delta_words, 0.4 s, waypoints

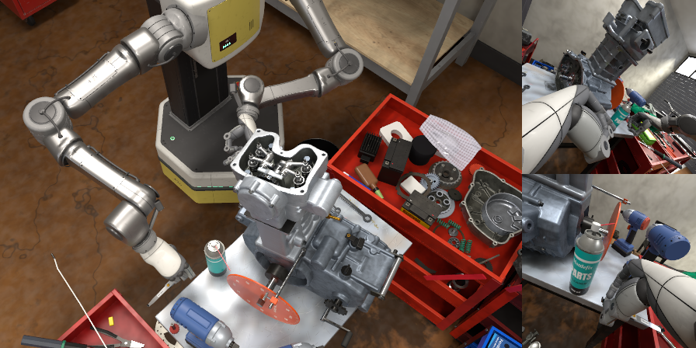R -190 1299 484, 20 97 12, 68 -5 -73, 0, tips 18 40 122, 19 62 124, 7 47 71, -11 45 64. L -82 1195 757, -66 30 -69, -70 7 71, 0, tips 23 -48 87, 19 -52 135, 6 -47 81, -11 -43 72. Camera 1361, 1 86 51, 100 -1 0

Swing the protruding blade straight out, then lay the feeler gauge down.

R right 35 down 41 near 33 tipnear 5 ccw 1 tipleft 5 open 1t500505498i501495498m500500500r500499500 L right 0 tipaway 0t500500500i500499500m500500500r500500501
